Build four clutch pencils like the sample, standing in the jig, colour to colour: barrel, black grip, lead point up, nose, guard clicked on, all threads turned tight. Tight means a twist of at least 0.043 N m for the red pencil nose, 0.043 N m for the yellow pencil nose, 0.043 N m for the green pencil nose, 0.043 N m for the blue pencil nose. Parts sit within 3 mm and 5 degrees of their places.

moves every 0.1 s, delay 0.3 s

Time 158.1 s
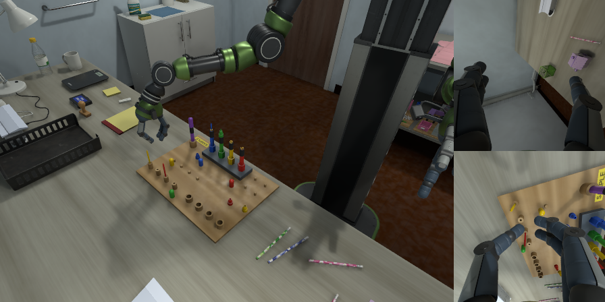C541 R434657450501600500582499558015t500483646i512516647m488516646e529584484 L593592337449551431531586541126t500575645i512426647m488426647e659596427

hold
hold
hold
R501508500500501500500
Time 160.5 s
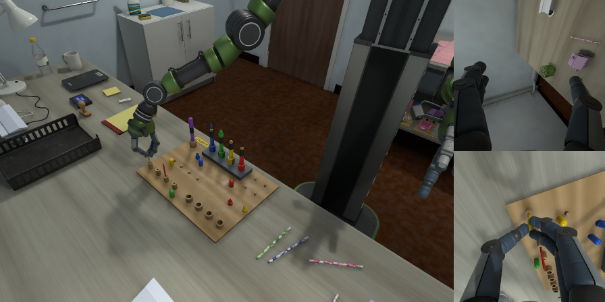C541 R427671447500600500584500554000t500492646i512508647m488506646e514572479 L593592337449551431531586541126t500575645i512426647m488426647e659596427

R501479500
R501475500
R501475500
R502483500
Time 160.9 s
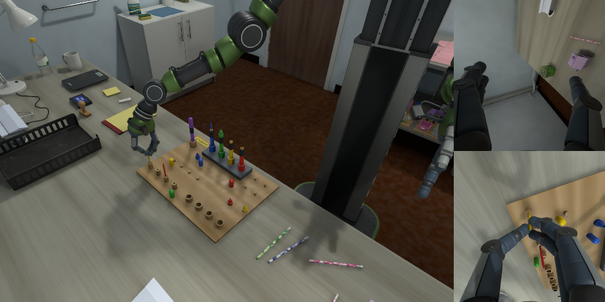C541 R427669447500600500584500554000t500493645i512508648m488505646e516574480 L592592337449551431531586541126t500575645i512426647m488426647e659596427

R502490500
hold
hold
hold
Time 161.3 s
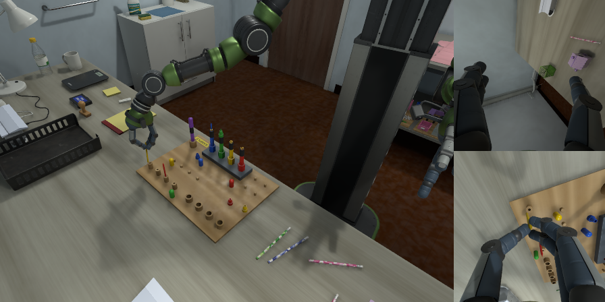C541 R427661447499600500584501554000t500493645i512508648m488505646e521578481 L593592337449551431531586541126t500575645i512426647m488426647e659596427

R505491500500499500500
R512482501
R526473501501497500500
R541469501502495499500
R552469500503493499500
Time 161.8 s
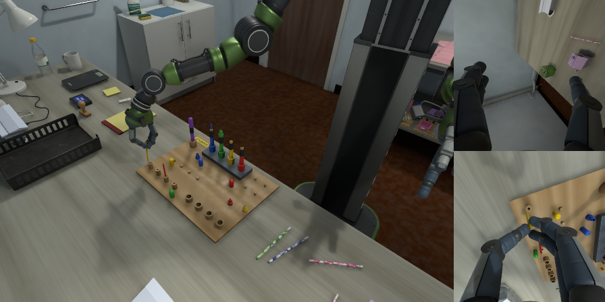C541 R428660447500600500584500554000t500493645i512508648m488505646e522578481 L592593337449551431531586541126t500575645i512426647m488426647e659596427

R558471501503492499500
R560475501503492499500
R561478501503492499500t500503500
R562481501503492498500
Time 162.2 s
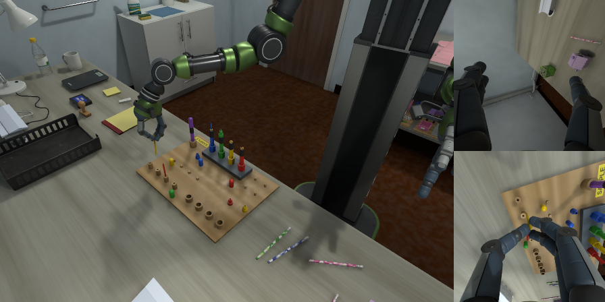C541 R439651447500600501581499559000t500493645i512508648m488505646e535586484 L593592337449551431531586541126t500575645i512426647m488426647e659596427

R563483501503492498500
R563484501503492499500
R564486500504492499500
R564487501504492499500
